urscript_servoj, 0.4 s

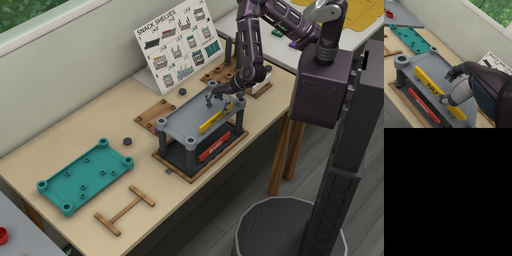R joints 126 0 -115 132 -112 73 -31, 363 84 235, 6 16 -98, 99 -14 4, 39, tips 13 16 104, 20 68 106, 5 68 105, -8 34 55, -18 33 49. Torso joints 685. Base. Camera 29 1295 1405, 23 -66 -71, -94 -34 1
servoj([2.2027, -0.0040, -2.0075, 2.3078, -1.9577, 1.2698, -0.5432])
rq_move(131)
set_thumb([0.013, 0.016, 0.104])
set_index([0.020, 0.068, 0.106])
set_middle([0.005, 0.068, 0.105])
set_ring([-0.008, 0.034, 0.055])
set_little([-0.018, 0.033, 0.049])
set_torso([0.685])
set_base([0.000, 0.000, 0.0000])

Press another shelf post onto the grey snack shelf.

servoj([2.1909, 0.0328, -2.0106, 2.2902, -1.9432, 1.2734, -0.4995])
rq_move(128)
set_thumb([0.013, 0.013, 0.105])
set_index([0.020, 0.066, 0.105])
set_middle([0.005, 0.066, 0.105])
set_ring([-0.008, 0.033, 0.055])
set_little([-0.018, 0.033, 0.050])
